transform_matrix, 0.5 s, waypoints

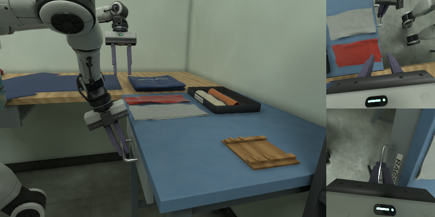R 481 -83 721, 33 -4 -94, 94 -10 34, 12. L 543 192 945, -3 -25 -97, -99 13 0, 49. Base. Camera 353 -734 1087, 36 88 -31, 93 -37 3
right matrix: 0.105 0.937 0.333 0.481 0.994 -0.097 -0.042 -0.083 -0.007 0.335 -0.942 0.721; gripper: 0.012
left matrix: -0.125 -0.992 -0.029 0.543 -0.958 0.128 -0.255 0.192 0.256 -0.004 -0.967 0.945; gripper: 0.049
base: 0.000 0.000 0.000

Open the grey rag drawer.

right matrix: 0.104 0.994 -0.031 0.288 0.995 -0.104 0.005 -0.062 0.002 -0.031 -1.000 0.721; gripper: 0.000
left matrix: -0.125 -0.992 -0.028 0.542 -0.958 0.128 -0.255 0.192 0.256 -0.005 -0.967 0.946
